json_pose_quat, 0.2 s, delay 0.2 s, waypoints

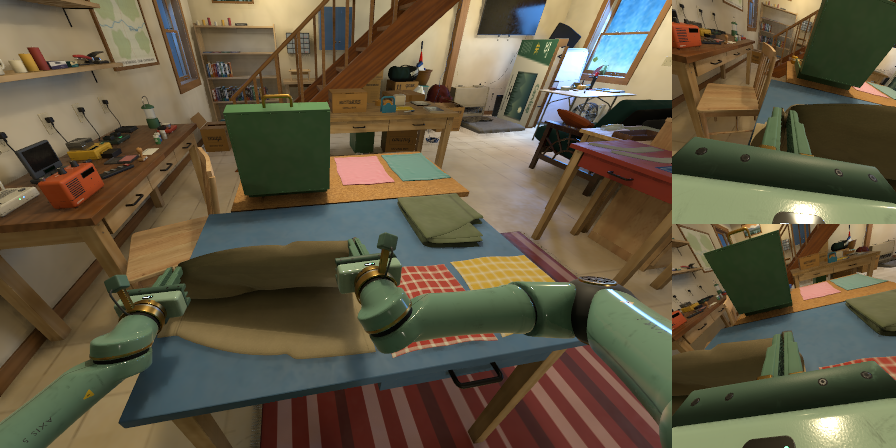R 568 -217 979, 98 -16 -14, -16 -99 0, 3. L 708 174 896, 97 -19 -14, -19 -98 0, 10. Base. Head -20 34. Camera 174 -30 1332, 77 -28 -57, -34 -94 0
{"right": {"position": [0.568, -0.217, 0.979], "rotation": [0.054, 0.753, -0.063, 0.653], "gripper": 0.003}, "left": {"position": [0.708, 0.174, 0.896], "rotation": [0.062, 0.750, -0.071, 0.655], "gripper": 0.010}, "base": [0.000, 0.000, 0.000], "head": [-0.350, 0.601]}

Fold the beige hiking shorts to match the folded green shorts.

{"right": {"position": [0.540, -0.212, 0.952], "rotation": [0.059, 0.720, -0.062, 0.688], "gripper": 0.000}, "left": {"position": [0.700, 0.177, 0.881], "rotation": [0.065, 0.716, -0.065, 0.692], "gripper": 0.006}, "head": [-0.355, 0.612]}
